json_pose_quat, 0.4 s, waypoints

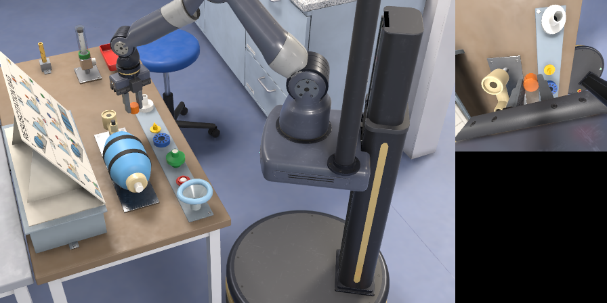R 575 4 105, 0 1 -100, -71 -70 0, 28. Base. Camera 36 1440 1214, 13 -75 -65, -99 -17 -1
{"arm": {"position": [0.575, 0.004, 0.105], "rotation": [0.002, -0.922, 0.388, 0.003], "gripper": 0.028}, "base": [0.000, 0.000, 0.000]}

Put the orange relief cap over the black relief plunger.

{"arm": {"position": [0.602, 0.081, 0.152], "rotation": [0.002, -0.958, 0.287, 0.006], "gripper": 0.025}}
